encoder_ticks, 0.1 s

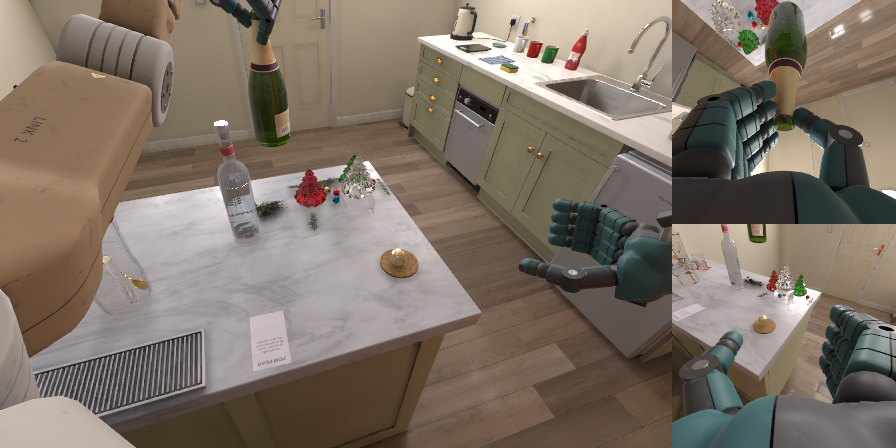R joints 39 22 59 93 -76 9, 693 -108 206, 28 92 -26, 96 -28 6, 124, tips 0 -76 180, 43 73 184, 14 73 184, -14 73 184, -43 73 184. L joints 77 53 50 -147 101 88, 725 555 527, 55 12 -82, -20 98 0, 20, tips 0 26 179, 43 -20 183, 14 -20 183, -14 -20 183, -43 -20 183. Torso joints 669. Camera 101 44 655, 67 35 -66, 47 -89 0
2492,2299,2721,3110,1185,2149,124,0,-76,180,43,73,184,14,73,184,-14,73,184,-43,73,184,2928,2651,2622,372,3198,3054,20,0,26,179,43,-20,183,14,-20,183,-14,-20,183,-43,-20,183,669

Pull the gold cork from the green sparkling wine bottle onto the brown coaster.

2491,2300,2721,3111,1185,2149,125,0,-77,180,43,74,184,14,74,184,-14,74,184,-43,74,184,2890,2693,2616,396,3174,3051,6,0,2,170,43,-11,180,14,-10,179,-14,-10,179,-43,-11,180,669
